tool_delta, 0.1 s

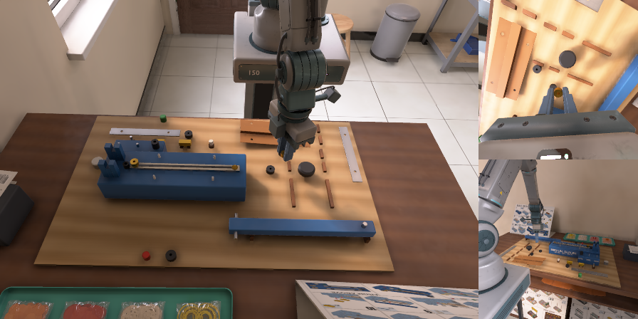R 121 551 475, 0 100 0, 45 0 -89, 17. Base. Camera 646, 2 77 63, 100 -3 0

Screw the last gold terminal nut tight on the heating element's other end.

R443491486500500464491 B500500500
